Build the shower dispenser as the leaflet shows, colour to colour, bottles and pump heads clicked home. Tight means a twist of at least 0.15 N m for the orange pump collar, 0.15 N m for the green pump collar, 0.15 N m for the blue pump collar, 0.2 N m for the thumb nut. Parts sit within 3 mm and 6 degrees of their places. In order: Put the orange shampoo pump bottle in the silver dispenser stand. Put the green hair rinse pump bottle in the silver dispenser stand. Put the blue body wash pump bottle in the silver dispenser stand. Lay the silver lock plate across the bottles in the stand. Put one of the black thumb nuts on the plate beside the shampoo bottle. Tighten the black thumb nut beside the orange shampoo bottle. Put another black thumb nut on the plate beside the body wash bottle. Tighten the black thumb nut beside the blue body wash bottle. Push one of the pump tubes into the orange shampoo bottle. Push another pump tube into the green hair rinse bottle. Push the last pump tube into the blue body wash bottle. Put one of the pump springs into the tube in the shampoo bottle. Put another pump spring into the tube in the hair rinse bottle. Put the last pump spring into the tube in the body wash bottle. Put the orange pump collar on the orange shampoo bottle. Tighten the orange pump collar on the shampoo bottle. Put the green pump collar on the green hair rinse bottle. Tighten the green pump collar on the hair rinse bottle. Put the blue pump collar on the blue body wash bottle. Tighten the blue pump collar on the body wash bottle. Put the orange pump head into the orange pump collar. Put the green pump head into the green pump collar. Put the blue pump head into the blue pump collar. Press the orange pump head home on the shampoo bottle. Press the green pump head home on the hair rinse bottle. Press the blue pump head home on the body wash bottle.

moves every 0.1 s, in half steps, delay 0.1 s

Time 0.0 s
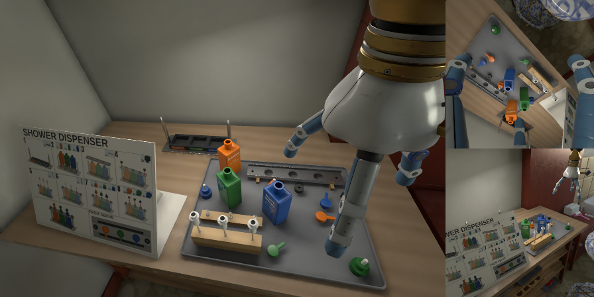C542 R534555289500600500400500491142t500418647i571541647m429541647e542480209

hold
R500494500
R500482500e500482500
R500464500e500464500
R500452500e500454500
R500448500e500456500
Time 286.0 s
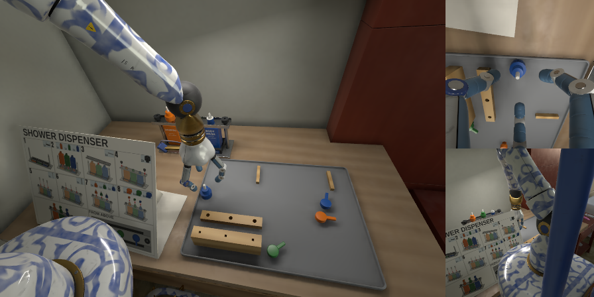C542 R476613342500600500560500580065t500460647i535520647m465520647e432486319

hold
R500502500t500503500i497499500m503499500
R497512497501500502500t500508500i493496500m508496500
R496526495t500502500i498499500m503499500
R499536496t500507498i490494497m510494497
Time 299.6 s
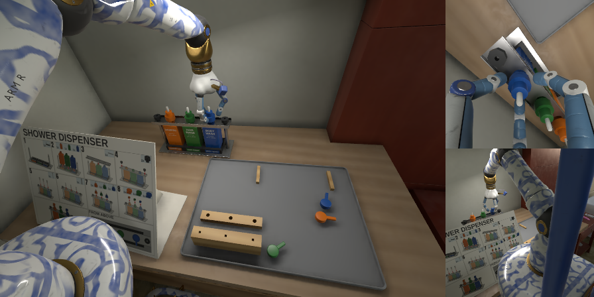C542 R480594396499600500404500471045t500470647i526515646m473515647e445503329

R500500500502416499500
R500498500500450500500
hold
R500500500
hold
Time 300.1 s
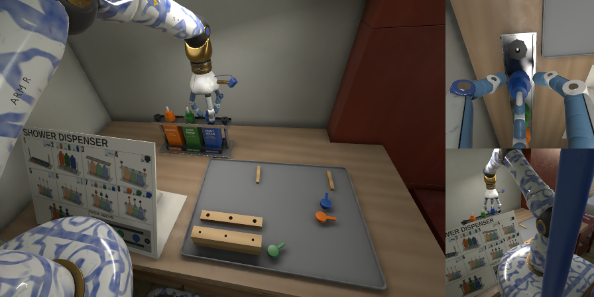C542 R480594396500600500430500429045t500470647i526515646m473515647e448502327

Rt500503500i498499500m502499500
R500506500t500505500i496498500m504498500
R500510500t500505500i496498500m504498500
R500508500t500505500i496498500m504498500
Rt500501500i496498500m504498500
Rt500499500i496498500m504498500
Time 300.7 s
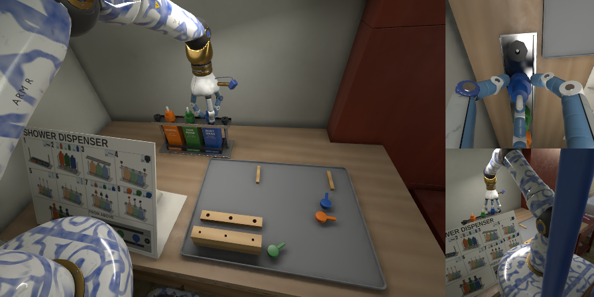C542 R480595396500600500430500429036t500475647i523513646m477513647e449503328

R500500500500504500500i496497500m504497500
R500500500500532500500t500508497i493496497m507496497
R500500500500564500500t500515494i485491492m515491492
R500500500500592500500t500519492i479489488m521487488
R500500500500608500500e474504512
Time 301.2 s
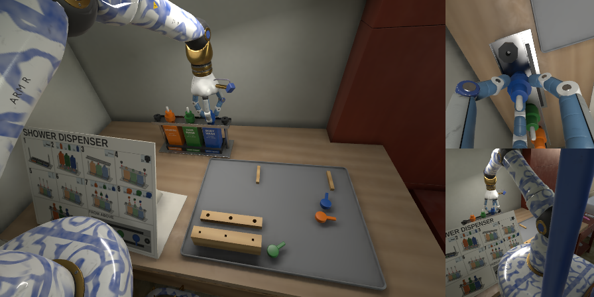C542 R480596396499600500411500454030t500477646i520511646m481512646e447503328

R500498500500616500500
R500498500500618500500
R500498500500616500500
R500498500500616500500
R500498500500616500500e474510512
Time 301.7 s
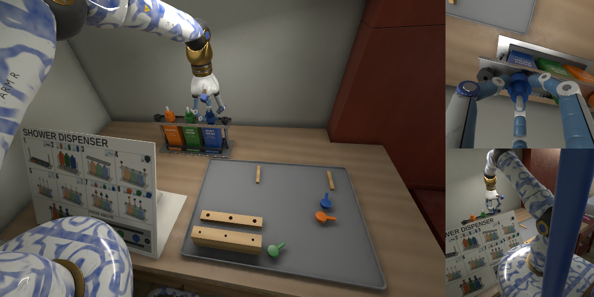C542 R480596396500600501410499544029t500477646i520511646m481512646e442504331

R500498500500616500500
R500498500500616500500
R500498500501618502500
R499498498501618502500
R499498498500616500500e477512513
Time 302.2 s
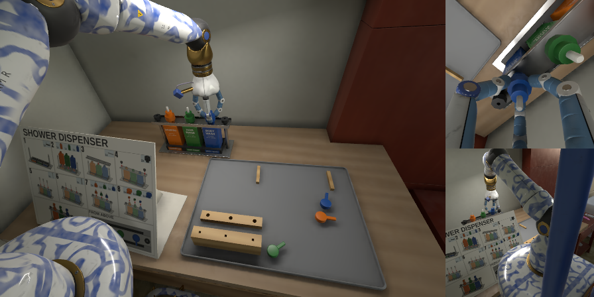C542 R480596396499600501506499600029t500477646i520511646m481512646e436506334

R500498500500616500500
R500498500500616500500i479490489
R499498498500616500500
R499498498500618500500
R500498500500616500500e480518510
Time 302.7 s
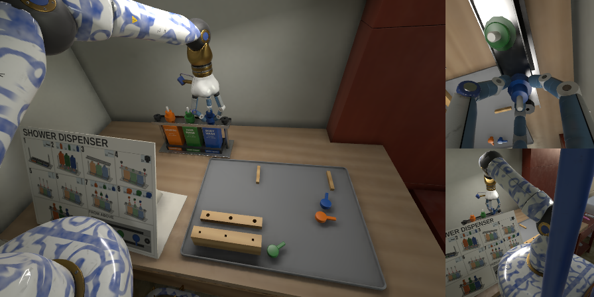C542 R480596396500600501590500544029t500477646i520511646m481512646e431510336

R500498500500616500500
R500496500500616500500
R499498498501618502500
R498498501500618500500e481516507
R498496501500616500500
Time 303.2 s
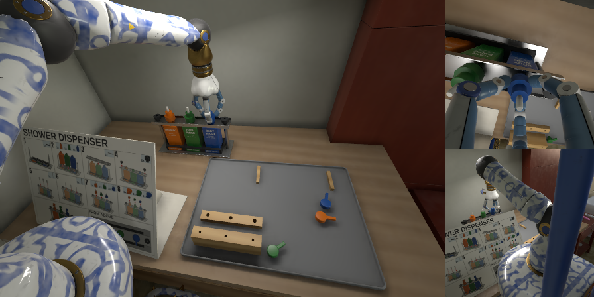C542 R480596396499600501582501443029t500477646i520511646m481512646e427514338

R498498501500616500500
R499498498500616500500
R498496501500616500500e486518507
R498496501500614500500
R498498501500604500500
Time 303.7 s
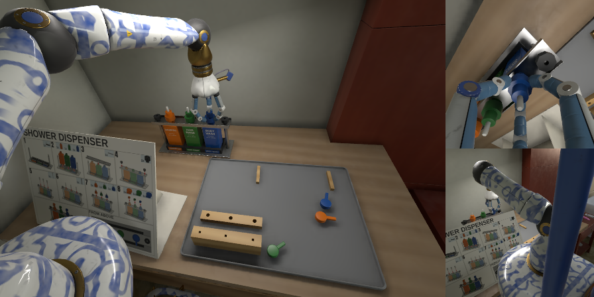C542 R480597396499600500502500400029t500478646i520512646m481512646e423518340

R498496501500586500500
R498496501500550500500
R498496501500518500500i478490488m520487488
hold
hold
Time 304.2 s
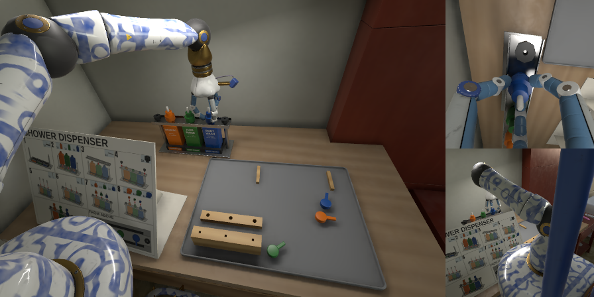C542 R480597396499600500444500417029t500478646i520512646m481512646e422520341

R497498499t500512495i483493492m515490492
Rt500504499i494497498m505496498
R498496501t500499500i501500500m499500500
R500494500500494500500t500499500i501501500m499501500
R500492500500466500500t500499500i501501500m498501500e499496496
R499490498500434500500t500498499i501501499e503492497
R499492498500406500500t500495500i503502500m495503500e507486495
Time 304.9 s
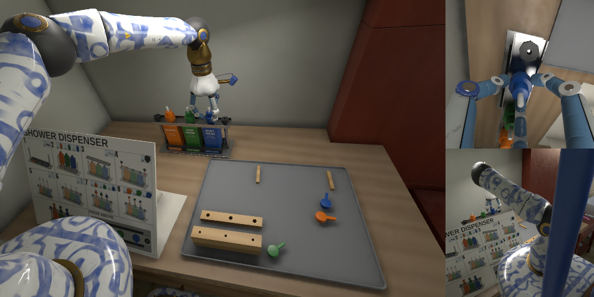C542 R480595396500600501457500410035t500475647i523513647m479514647e422520341

R502496499500390500500i504502500m495502500e511482494
R502498499500384500500
R500500500500384500500t500498500
R499500498500384500500m499500500
R502500499500384500500e508488493
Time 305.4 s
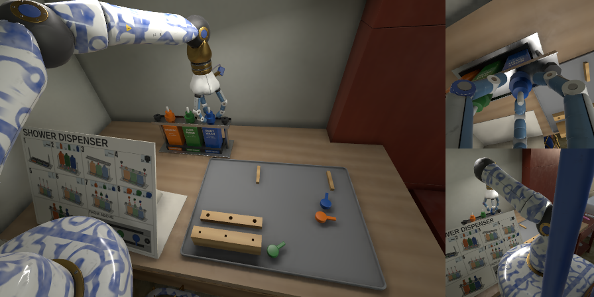C542 R480595396499600500544501410044t500470647i526515647m474516647e425515339

R502498499500384500500
R502500499500384500500
R500500500502384499500
R500498500500382500500
R500498500500382500500e514488493
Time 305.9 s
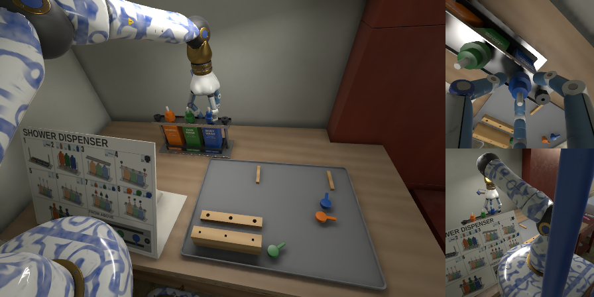C542 R480595396499600501600500504045t500470646i527515647m474515647e428511337

R500500500500384500500
R500500500500384500500
R502498499500384500500
R502498499500384500500
R500500500500384500500
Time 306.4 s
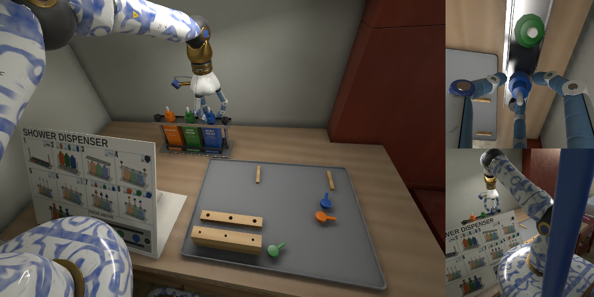C542 R480595396499600501554500584045t500470646i527515647m474515647e433508335

R500500500500384500500e516492492
R500500500500384500500
R498500501500384500500
R500498500500382500500
R500500500500382500500
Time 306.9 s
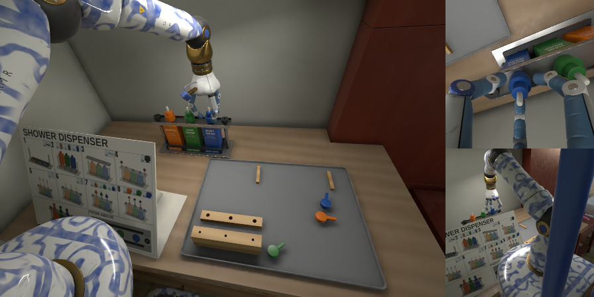C542 R480595396499600501444499583045t500470646i527515647m474515647e438505333

R500500500500384500500e518494491
R500500500500384500500
R497500499500384500500
R499500498502384499500
R501500497502386499500
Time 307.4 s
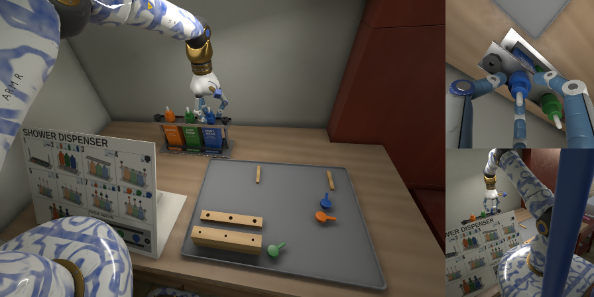C542 R480595396499600500400499492045t500470646i527515647m474515647e444503330

R500498500500398500500
R500498500500416500500e511500496
R500500500500450500500
hold
hold
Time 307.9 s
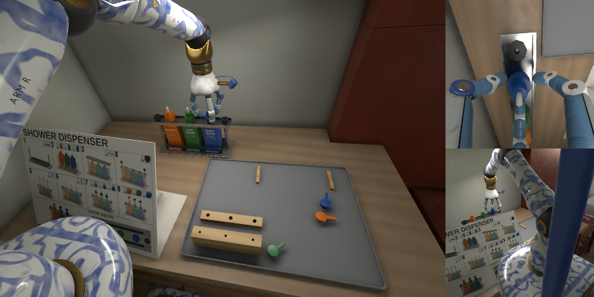C542 R480595396499600500430500428045t500470646i527515647m474515647e448502328

hold
R500504500t500505500i495497500m504497500
R500510500
Rt500505500i495497500m504497500
Rt500505500i495497500m505497500
Rt500505500i495497500
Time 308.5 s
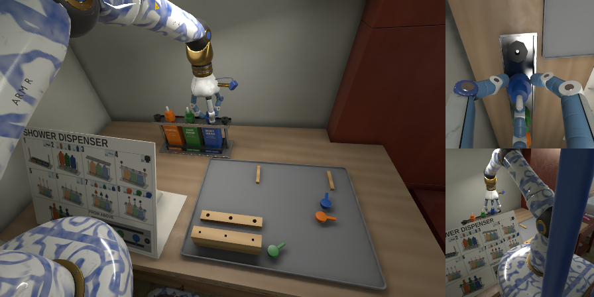C542 R480596396499600500430500429036t500474646i522513647m477513647e448503328

R500500500500504500500t500499500i498499500m502499500
R500500500500532500500t500506497i492495496m508495496
R500502500500566500500t500513494i484491491m516491491
R500500500500596500500t500518492i478488487m522487487
R500500500500612500500m521487488
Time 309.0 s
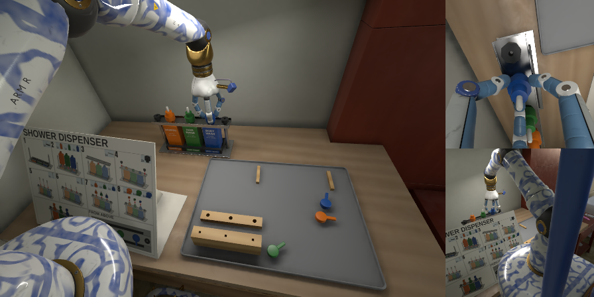C542 R480596396499600500415500447030t500477646i520511647m480512646e447503329

R500498500500618500500
R500498500500618500500
R500498500500618500500e473508512
R500498500500620500500
R500496500500620500500
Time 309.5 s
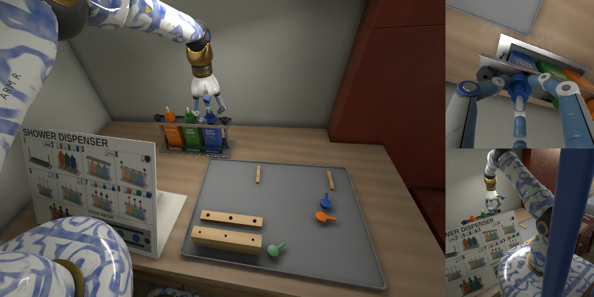C542 R480597396499600501411499546029t500477646i519510646m480512646e441504331

R502496499500620500500
R502494499500618500500
R500494500500618500500e476510511
R502494499501618502500
R500492500500620500500i478490488m519486489
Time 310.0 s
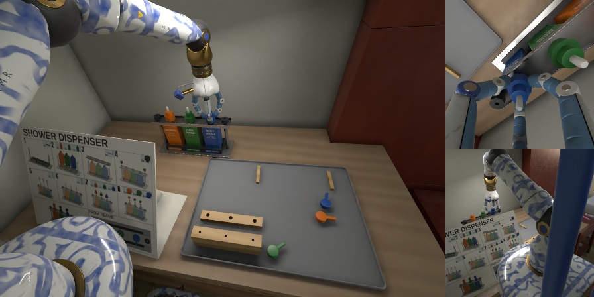C542 R480597396500600500499500600029t500477646i520510646m481512646e435507334

R500492500500620500500
R499494498500618500500e476514511
R501494497500618500500
R501496497500620500500
R499496498500620500500
